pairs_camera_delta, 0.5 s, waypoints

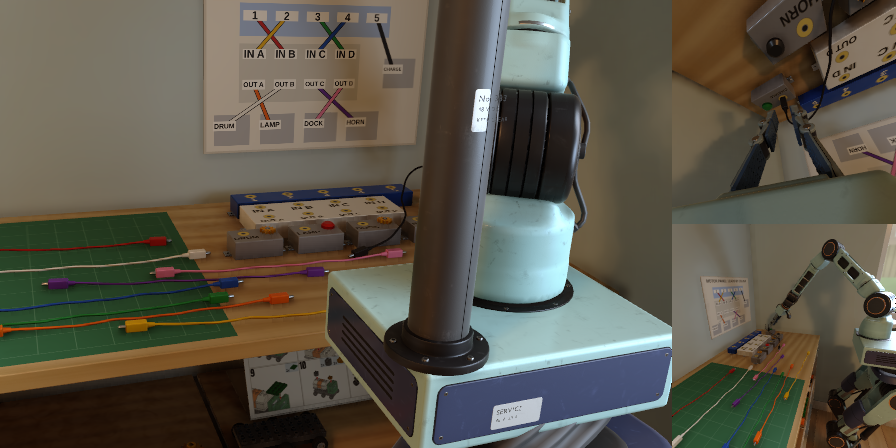R 204 -103 1497, -9 52 85, -100 -4 -8, 24. Base. Camera 501, 6 -94 -34

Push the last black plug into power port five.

position x=-6 y=-23 z=-37 rotation rx=-14.1 ry=+12.2 rz=+5.3 grip=+21 | base forward=+0 left=+0 turn_left=+0.0
